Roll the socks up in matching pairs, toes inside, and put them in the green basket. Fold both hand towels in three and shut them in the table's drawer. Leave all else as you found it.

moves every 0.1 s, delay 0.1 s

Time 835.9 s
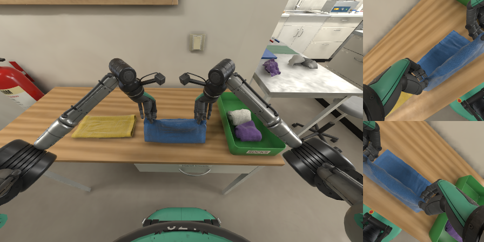C549 R519597331493590456489543590002t517541623i521558625m504557625r488552622l472554609e586577278 L469597333505590456487457411002t517458622i521440625m503442624r488445621l472443609e407572275 E500543

hold
L500499500
hold
hold
hold
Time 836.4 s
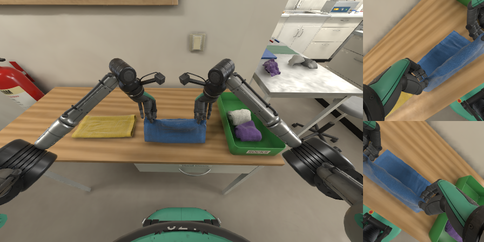C549 R519597331493590457489542590002t517541623i521558625m504557625r488552622l472554609e585576279 L469597333506590457486458410002t517458622i521440625m503442624r488445621l472443609e407572275 E500543

hold
hold
hold
hold
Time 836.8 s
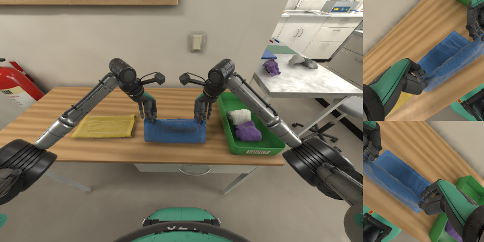C549 R519597331493590457489542590002t517541623i521558625m504557625r488552622l472554609e585577279 L469597333506590457486458410002t517458622i521440625m503442624r488445621l472443609e407572275 E500543

hold
hold
R500502505498500500500 L499502504498500501500
R499504510497500499500 L499504509497500501500
R498506515496500499500 L499507514496500501500
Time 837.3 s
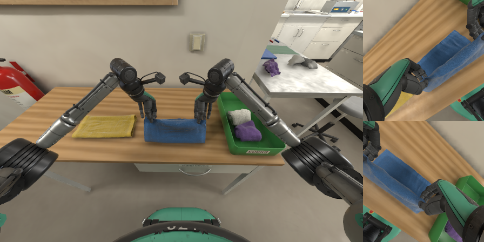C549 R519598333493589455489544589002t517541623i521558625m504557625r488552622l472554609e585576279 L469598334505589455487456411002t517458622i521440625m503442624r488445621l472443609e407572276 E500543

R498509518495500499500 L498509517495499501500
R498510519495500500500 L497510518495499501500
R498511519495500500500 L497511517495500501500
R498511518495500499500 L498511516495500501500
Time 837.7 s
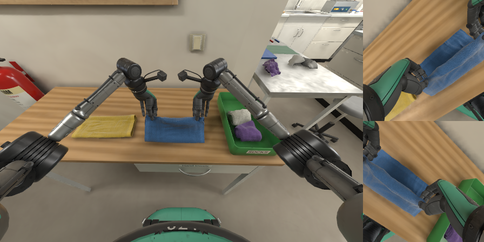C549 R518602340494585448489551585002t517541623i521558625m504557625r488552622l472554609e579574283 L468602341504585448488449415002t517458622i521440625m503442624r488445621l472443609e412571280 E500543

R498512517495500499500 L499511515495500501500
R499513516496500499500 L498512515496500501500
R499514515496500499500 L498514514496500501500
R499514515495500499500 L498515513495500501500
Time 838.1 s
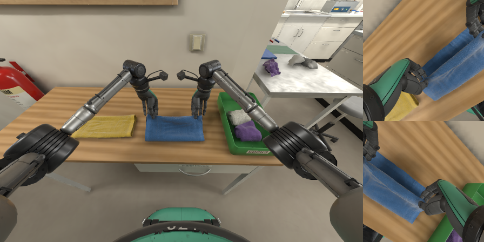C549 R518607347496581442489558581002t517541623i521558625m504556625r488552622l472554609e572571287 L468607347503581442488442419002t517458622i521440625m503442624r488445621l472443609e418569284 E500543

R499515515495500499500 L498515512495500501500
R499515513496500499500 L498514512496500501500
R499514511497500500500 L498513510497500501500
R499511508497500500500 L499510507497500501500
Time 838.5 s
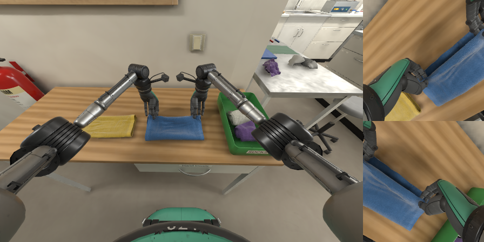C549 R517613353497576436490564576002t517541623i521558625m504556625r488552622l472554609e564567291 L467613352502577436489436424002t517458622i521440625m503442624r488445621l472443609e426567288 E500543

R499507506 L500507504m501504499
R500503503499500499500 L500504502499499500500
hold
hold
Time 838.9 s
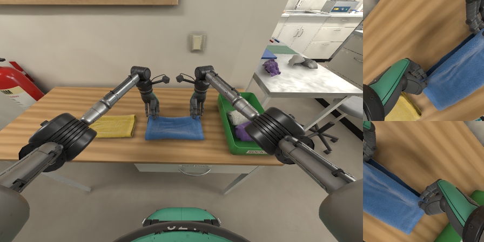C549 R517616355497574433490566574002t517541623i521558625m504556625r488552622l472554609e559564293 L467616354502574433490434426002t517458622i521440625m504443624r488445621l472443609e430566290 E500543

hold
hold
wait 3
R500499499501500500500t500515494i499489496m500495498 L500500500501500500500
R499499499t500513495i499490497 Lt500487495i500510497
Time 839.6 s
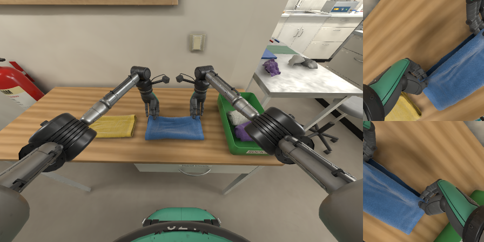C549 R517616355497575433490566574002t517541623i521558625m504556625r488552622l472554609e559564293 L467616354502575434490434425002t517458622i521440625m504443624r488445621l472443609e430566290 E500543

R499500500502500501500t500509497i500492498m500497499r500502500l500502500 L501499501502501500500t500490497i500508498m500503499
R499500501503500501500t499500499i500497499m500501499r500506500l500506500 L501499501503501499500t500492497i500507498m500502499
R499500502503500501500t498493501i500503500m500505500r500509500l501507500 L501500502t499496498i499505498m500501499r500499500l500498500
R498500502502500500500t498494501i500501500m500502500r500506500l500506500 L501500502502500499500t498503500i500502499m500498500r500495500l500495500
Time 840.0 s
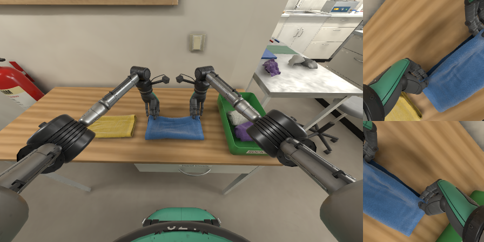C549 R516616355496577436490563577004t516539623i521558625m504558625r488556621l472557609e560565292 L467616354502577436488437423002t517459623i521440625m504442624r488445621l472443609e429566289 E500543

R498500502502500500500t499490501i500507500m500506500r500507500l500508500 L501500503503500500500t498511502i500496500m500494501r500491500l501492500
R499500503503501501500t500496501i500503500m500502500r500503500l500504500 L501501503503500500500i500497501m500496501r500493500l500494500
R500500503506501501500t500495500i500505500m500505500r500505500l500506500 L501500503505500499500t499511502i500494501m500494501r500493500l500493500
R500500503509500501500t500498500i500502500m500502500r500502500l500502500 L501500503508500498500t500504500i500498500m500498500r500497500l500497500
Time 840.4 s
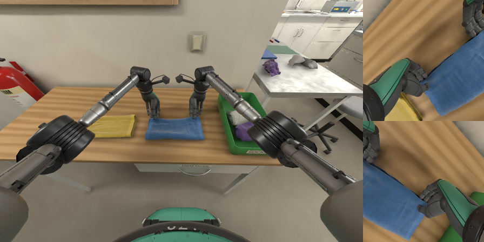C549 R516616357495579440490560579018t515530625i521563625m504563625r488563621l473565609e561566292 L468617356503579439488440421016t515468624i521437626m504437625r488437621l472435609e428567289 E500543

R500500503510499501500t500497500i500503500m500504500r500504500l500504500 L500500504510500498500t500504500i500497500m500496500r500496500l500496500
R500500504511500502500m500502500r500502500l500502500 L501501504511500498500t500501500i500499500m500499500r500499500l500499500
R500500506512500502500t500497500i500503500m500503500r500503500l500503500 L500501505512500498500t500503500i500497500m500497500r500497500l500497500
R500501507512500502500i500502500 L500500506512500498500t500502500
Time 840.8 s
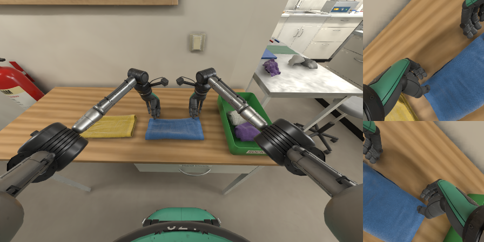C549 R516617359493588453488546588024t515528625i521566625m504566625r488567621l472569609e567570289 L468617359505588452487453413024t515473625i521434626m504434625r488433621l472432609e424570286 E500543

R500500510511500501500t500497500i500503500m500503500r500503500l500503500 L500499509511500498500t500503500i500497500m500497500r500497500l500497500e489502494
R501499512511500501500l500502500 L500499512511500498500
R500498514512500502500t500497500i500502500m500502500r500502500l500502500 L501498514512500498500t500502500i500498500m500498500r500498500l500497500
R500498514512500502500i500502500m500502500r500502500l500502500e509502497 L500498514512500498500t500502500i500498500m500498500
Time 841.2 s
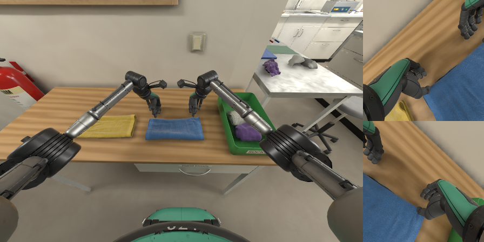C549 R516617364492595469487530594030t515525625i521569625m504570625r488570622l472572609e571573287 L468617364507595468486469406030t515476625i521431626m504431625r488430621l472428609e419572283 E500543

R500496510511500501500t500498500i500502500m500502500r500502500l500502500 L501497510511500498500t500502500i500498500m500498500r500498500l500498500
R500495505510500501500t500498500i500502500m500502500r500502500l500502500 L500496505510500499500t500502500i500498500m500498500
R500492500509500502500t500498500i500502500m500502500r500502500l500502500 L500491500509500499500t500502500i500498500m500498500r500498500l500498500
R500486498508500501500t500498500i500502500r500502500l500502500 L500487498508500499500t500502500i500498500r500498500
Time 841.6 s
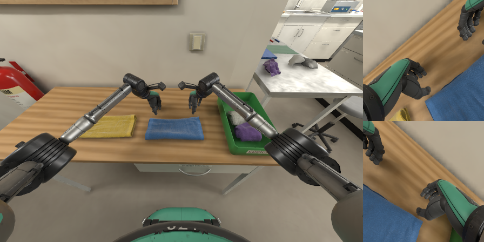C549 R515616369490598484487515598035t515522624i521572626m504572625r488572622l472574609e574574285 L468616368509598484485485402035t515478624i521428626m504428625r488428621l472426609e416574280 E500543

R500480498508500501500t500498500m500502500l500502500 L501481498508500499500t500502500i500498500m500498500r500498500l500498500
R500476498508500501500t501498500i500502500r500502500l500502500 L500477498507500498500t500502500i500498500r500498500l500498500
R500475498507500501500 L500475498507500498500
R500476498505500501500t500498500m500501500 L500475498506500499500t500502500i500499500m500499500r500499500l500498500
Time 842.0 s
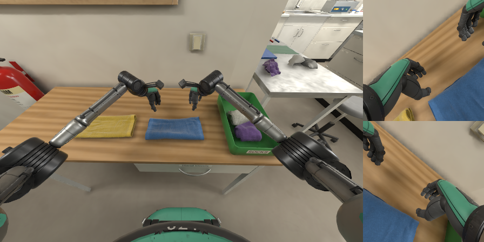C549 R515607368488599496487502599040t515520624i521574626m504574625r488575622l472577609e579575282 L468607368511599495485497401039t515480624i521426626m504426625r488425621l472424609e411574277 E500543

R500480498504500501500 L500479498504500500500
R500484498503500500500t500499500 L500484498503500500500
R500491499502500500500 L501492499
hold
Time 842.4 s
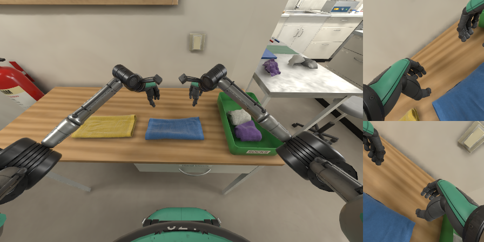C549 R515599368487599502487496599042t515518624i521575626m504575625r488575622l472577609e581575282 L468599367512599502485503401041t514481624i521425626m504425626r488425621l472422609e409573276 E500543

L500500500
hold
hold
B497504500
B492512500
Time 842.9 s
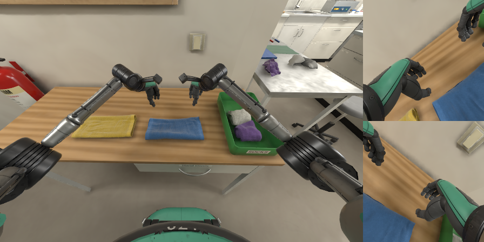C549 R515599368487599502487496599042t515519624i521575626m504575625r488575622l472577609e582575282 L468599367512599501485503401041t514482624i521425626m504425626r488425621l472422609e409573276 E500543

B487521499
L496498497501500499500 B482528499
B478534499
B475538499
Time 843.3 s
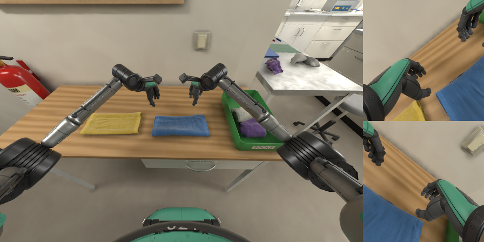C549 R515599368487599502487496599042t515519624i521575626m504575625r488575622l472577609e583575283 L468599367512599502485503401041t514482624i521425626m504425626r488425621l472422609e410573277 E500543

B474541499
B474541499
B475540499
B476536499
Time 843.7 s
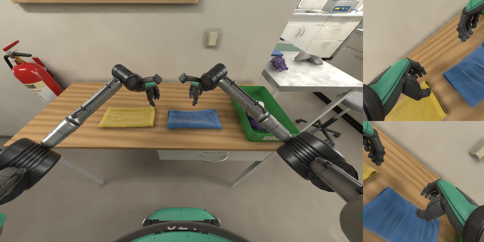C549 R515599368487599502487496599042t515519624i521575626m504575625r488575622l472577609e584575284 L468599367512599502485504401041t514482624i521425626m504425626r488425621l472422609e411573277 E500543

B479532499
B483526500
B488518500
B494509500
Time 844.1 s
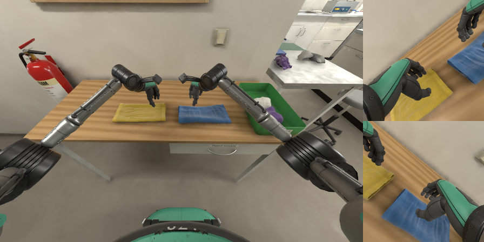C549 R515599368487599502487496599042t515519624i521575626m504575625r488575622l472577609e583575283 L468599367512599502485504401041t514482624i521425626m504425626r488425621l472422609e410573277 E500543

hold
hold
hold
hold
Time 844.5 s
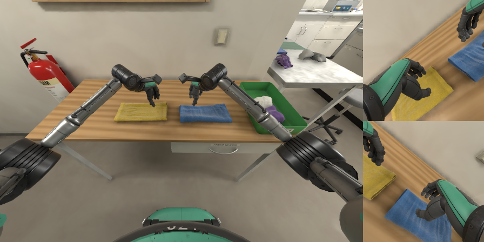C549 R515599368487599502487496599042t515519624i521575626m504575625r488575622l472577609e581575282 L468599367512599502485504401041t514482624i521425626m504425626r488425621l472422609e408573275 E500543

hold
hold
hold
hold
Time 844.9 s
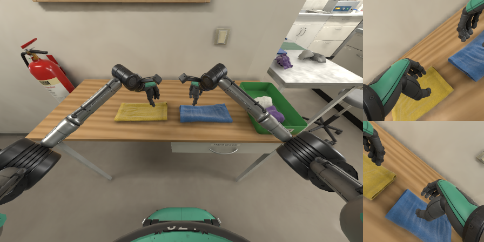C549 R515599368487599502487496599042t515519624i521575626m504575625r488575622l472577609e582575282 L468599367512599502485504401041t514482624i521425626m504425626r488425621l472422609e409573276 E500543

R506500491502500500500 L503500499
R512500480504500501500t500501500 L506499498m500499500r500499500
R518502469506500501500 L510499497
R522504463507500501500i500499500r500499500l500499500 L513499496
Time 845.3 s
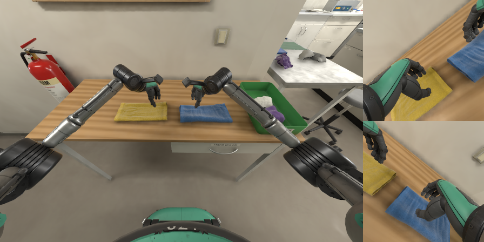C549 R519599362486599506487492599041t515519624i521575626m504575625r488575622l472577609e586576278 L470599367512599502485504401042t514482624i521425626m504425626r488424621l472422609e409573276 E500543

R523506461508501502500m500499500 L514500496
R523507461508501502500t500501500 L514501496i500499500
R523509462508500501500 L515501496
R522510464508500501500i500499500r500499500 L516501495
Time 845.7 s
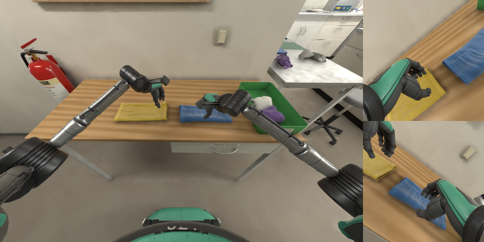C549 R529602346484597519489479597040t515520624i521574626m504574625r488575622l472576609e602580262 L476599365512599502485504401042t514482624i521425626m504424626r488424621l472422609e412574277 E500543

R521512465507500501500m500499500e532486459 L517501494
R521513465507500501500m501500500r500499500l500499500 L517501494t501501500i500499500m500499500r500499500l500499500
R521514465509501501500t500505500i500497500m500499500 L518502493501500500500
R520517464511501501500t500502500i500498500m500498500r500498500l500498500 L518502493503500500500t500502500i500499500m500499500r500499500l500498500
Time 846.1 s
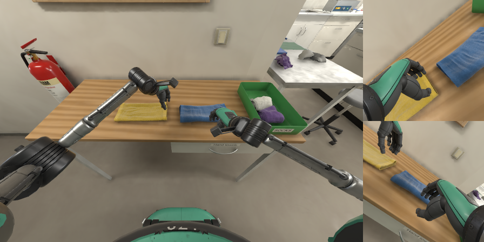C549 R538607332483594531490467594038t515520624i521573626m504574625r488574622l472576609e616575244 L483600363512599502485504401043t515482624i521424626m504424626r488423621l472422609e415575278 E500543

R520520462512501501500t500504500i500497500r500499500 L520504492504500500500r500499500
R519524461512501501500t499500500i500499500m500498500r500498500l500498500 L520505491504500500500i500499500m500499500r500499500
R518529463512500501500e507483467 L522506490505500499500t500501500
R518533468513501501500t500501500i500499500m500498500r500498500l500498500e502493471 L523507490505500499500t500501500i500499500m500499500r500499500l500499500
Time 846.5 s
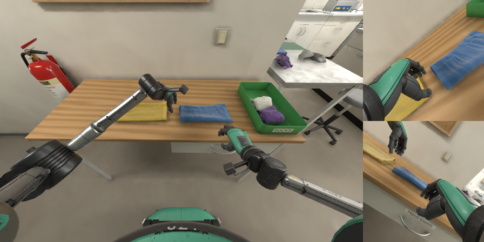C549 R546615317482586548493450586033t515523624i521570626m504571625r488572622l472574609e624565225 L491602360512599508486510402046t515484624i521423626m504423626r487422621l472420609e418578278 E500543

R517535477513501501500t500501500 L523508490504500500500
R515535485513501501500t500502500i500498500m500498500r500498500l501498500 L523510490503500500500
R513535494512501500500t500504499i500497499m500499500 L521510492502500500500
R510533501511502500500t500502500i500498500m500498500r500498500l500498500 L520510493
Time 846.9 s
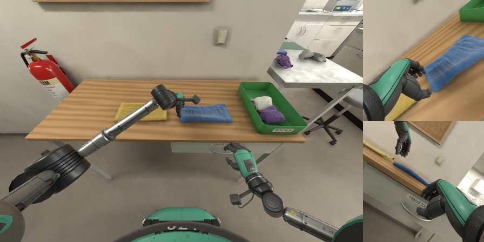C549 R553629308482575564495434575030t515525624i521568625m504569625r488570622l472572609e622566213 L501605356513598513486515402047t515484624i521422626m504422626r487422621l472419609e423582277 E500543

R507527504508501500500t500504499i500498500m500499500 L515509495e509502501
R504520505506501500500t501508498i500496499m500498499l500499500 L511507496e506501501
R502510504t500499500i500501500m500499500 L506503498e503501501
R500503501501500500500 Le501501500
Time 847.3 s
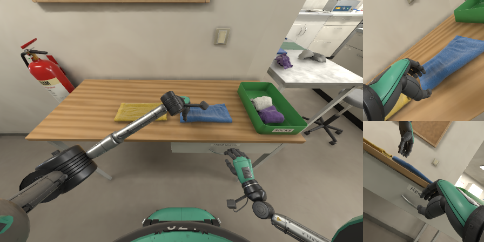C549 R556640310483567573496426567020t515531623i521565625m504567625r488568622l472570609e615576210 L508609354513598514486515402047t515484624i521422626m504422626r487422621l472419609e427583277 E500543

hold
hold
R500501503
R499503506
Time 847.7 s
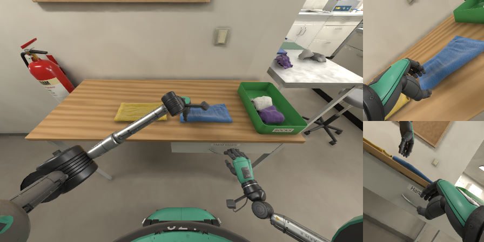C549 R556640311483566573496426567026t515526624i521568625m504567625r488568622l472570609e615577211 L508609354513598514486516402047t515484624i521422626m504422626r487422621l472419609e427583277 E500543

R498505508
R499507510
R499508510500500501500t501504500i500498500m500499500
R499509509t500500501i500499500m500500501
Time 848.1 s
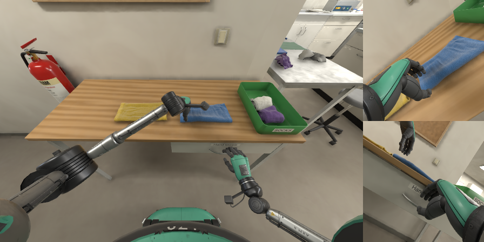C549 R556642315482566573496426567026t515526624i521568625m504567625r488568622l472570609e613580212 L508609354513598514486515402047t515484624i521422626m504422626r487422621l472419609e427583277 E500543

R499509508m500501500
R500509508t500501500m500499500r500498500l500498500
R500510507t500501500i500499500
R500511505t500502500i501500500m500499500
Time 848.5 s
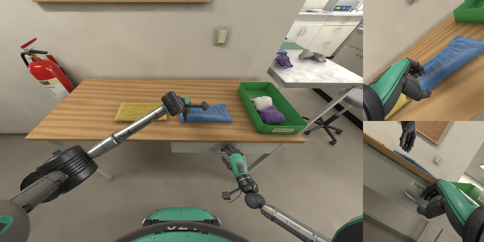C549 R555646318482566573497425567024t515528625i521566625m504567625r488567622l472569609e610584214 L508609354513598514486515402047t515484624i521422626m504422626r487422621l472419609e427583277 E500543

R500509504i500499500m500499500
R500506502
hold
hold
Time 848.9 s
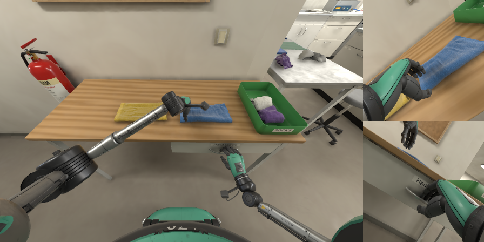C549 R555650320482566573497425567022t515529625i521566625m504565625r488566621l472568609e608586216 L508609354513598514486515402047t515484624i521422626m504422626r487422621l472419609e427583277 E500543

hold
R500500501t500501500i500498500m500499500r500499500l500498500
R500500502t500503500i500497500m500497500r500498500l500497500
R500501502t500505499i500498500m500499500r500497500l500497500
R500501502t501512497i500495499m500497499r500495500l500496500
R500501502499501499500t502520493i500490497m500495498r500494500l500495500
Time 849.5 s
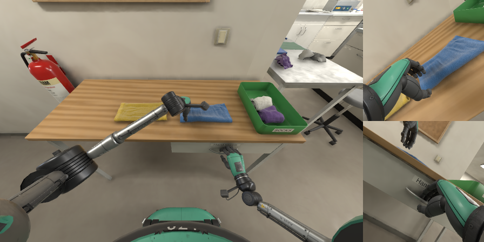C549 R555650320482566573497425567017t515532625i521564625m504563625r488564621l472565609e608587216 L508609354513598514486515402047t515484624i521422626m504422626r487422621l472419609e427583277 E500543

R500500502t502521492i500488496m500494498
R500500501t503525487i499484493m500493497
Rt504528484i499481492m500492497
Rt503527485i499481492l500499500
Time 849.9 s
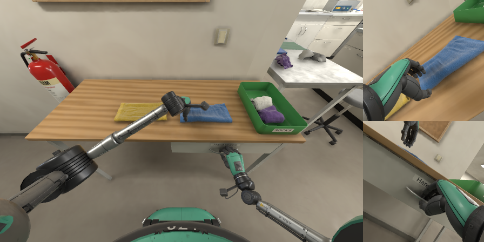C549 R555651321483567572497426568001t516543621i521560624m504559624r488558622l472561609e607587216 L508609354513598514486515402047t515484624i521422626m504422626r487422621l472419609e427583277 E500543

Rt503525486r500498500l500498500
Rt502523488i499483493r500497500l500496500
Rt503525487i499482493m501496499l501497499
Rt503528484i499481492m501495498l501496499
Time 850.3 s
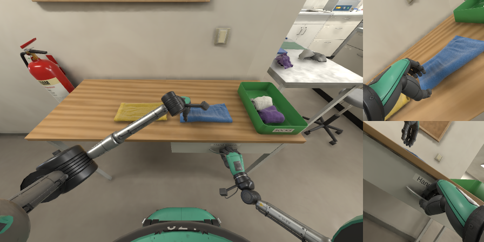C549 R555651321483567572497426568000t516545621i522558624m504555623r488556622l472559610e607587216 L508609353513598514486515402047t515484624i521422626m504422626r487422621l472419609e427583277 E500543

Rt504530482i498480491m501494498r500499500
Ri496479491r500498500l501497499
Rt503530482
Ri493480491
Rt504531482i495479490r500499500
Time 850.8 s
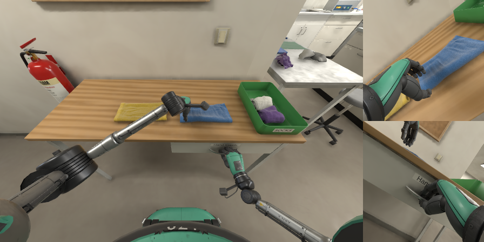C549 R555651321483567572497426568000t517546621i525556624m505552622r488554621l473558609e607588216 L508609353513598514486515402047t515484624i521422626m504422626r487422621l472419609e427583277 E500543

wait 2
Rm500496498r500499500l503497499
Rm500494497
Rt505531481i502480491l501498500
R500494496
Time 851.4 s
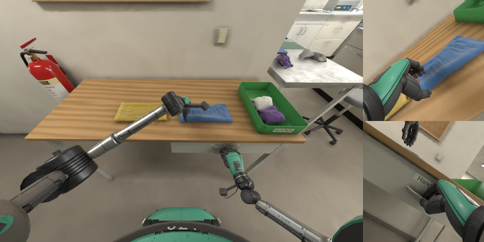C549 R555652321483567572496427568000t516547621i518556624m505552623r488552622l472559609e607588216 L508609353513598514486515402047t515484624i521422626m504422626r487422621l472419609e427583277 E500543

R500494494
R500494492
R500494489i501478490m500493497r500495498l501497499
R500494485
R500494482
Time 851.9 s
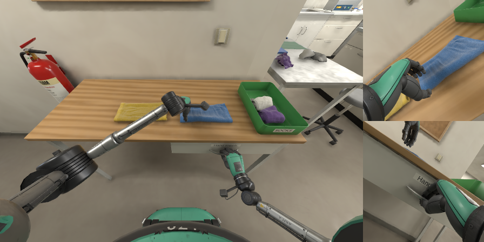C549 R555652320483567572496427568000t516547621i520557625m504552623r487551621l472559610e607587215 L508609353513598513486515402047t515484624i521422626m504422626r487422621l472419609e427583276 E500543

R499494479r501495498
R499494476
R499494473
R499495471
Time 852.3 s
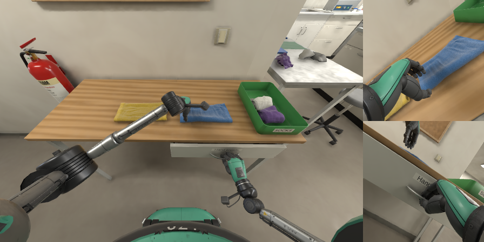C549 R555652313483567572496427568000t516547621i521557625m504551623r488550621l473559609e608585213 L508609353513598513486515402047t515484624i521422626m504422626r487422621l472419609e427583277 E500543

R499494470
R499494470
R499495471
R499495470
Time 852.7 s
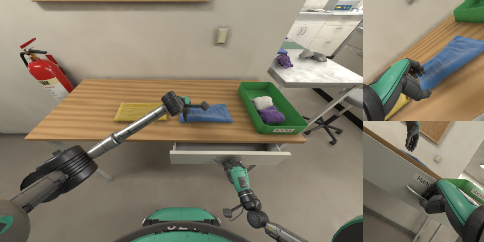C549 R555652303483567572496427568000t516547621i521557625m504551623r488550621l473559609e610582209 L508609353513598513486515402047t515484624i521422626m504422626r487422621l472419609e427583277 E500543

R499495470
R499495470
R499495470502500501500
R499495469
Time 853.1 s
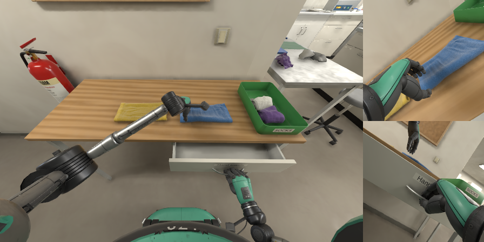C549 R555652294483567572497426568000t516547621i521557625m504551623r488550621l473559609e612579206 L508609353513598513486515402047t515484624i521422626m504422626r487422621l472419609e427583277 E500543

R499495470
R499495470501500500500
R499495471
R499495473
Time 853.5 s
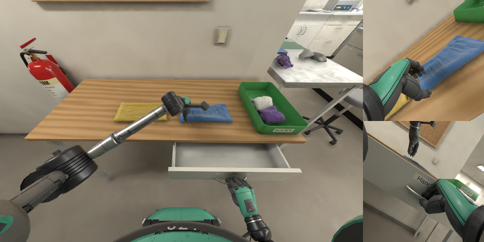C549 R555652284483566573496426567000t516547621i521557625m504551623r488550621l473559609e613576203 L508609353513598513486515402047t515484624i521422626m504422626r487422621l472419609e427583277 E500543

R500495476
R500496479
R500496485
hold
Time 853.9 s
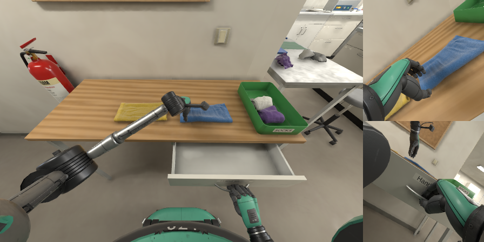C549 R555652278483566573496426567000t516547621i521557625m504551623r488550621l473559609e613575202 L508609353513598514486515402047t515484624i521422626m504422626r487422621l472419609e427583277 E500543

R500495493
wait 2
R500495491
R500495488
R500495487
